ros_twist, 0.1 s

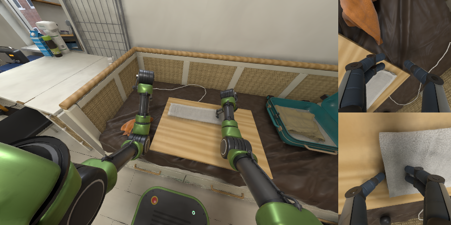R 760 -246 39, 12 12 -99, -3 99 12, 43, tips 0 -31 145, 12 30 146, -12 30 146. L 668 310 201, 12 7 -99, 84 53 14, 40, tips 0 29 145, 12 -28 147, -12 -28 146. Base. Head 14 48. Camera 110 19 719, 65 16 -74, 24 -97 0

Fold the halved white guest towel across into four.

right_twist: {linear: {x: 0.001, y: -0.003, z: -0.005}, angular: {x: 0.00, y: 0.00, z: 0.00}}
right_gripper: {position: 0.034}
right_thumb: {thumb_x: 0.000, thumb_y: 0.000, thumb_z: 0.000}
right_index: {index_x: 0.000, index_y: 0.000, index_z: 0.000}
right_middle: {middle_x: 0.000, middle_y: 0.000, middle_z: 0.000}
left_twist: {linear: {x: 0.000, y: 0.000, z: 0.000}, angular: {x: 0.00, y: 0.00, z: 0.00}}
left_gripper: {position: 0.041}
left_thumb: {thumb_x: 0.000, thumb_y: 0.000, thumb_z: 0.000}
left_index: {index_x: 0.000, index_y: 0.000, index_z: 0.000}
left_middle: {middle_x: 0.000, middle_y: 0.000, middle_z: 0.000}
cmd_vel: {linear: {x: 0.000, y: 0.000}, angular: {z: 0.00}}
head: {pan: 0.00, tilt: 0.00}
